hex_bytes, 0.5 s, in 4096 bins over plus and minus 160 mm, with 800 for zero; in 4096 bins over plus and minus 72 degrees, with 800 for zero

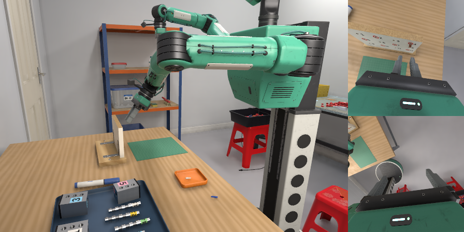R -79 -11 1353, 0 100 0, -17 0 99, 110. L -202 286 981, -55 80 -23, -38 1 93, 22. Base. Camera 406, 0 26 96, 100 -1 0

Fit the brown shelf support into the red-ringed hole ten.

8007FA7FE80080080000086B84285180580C800CCE800800800
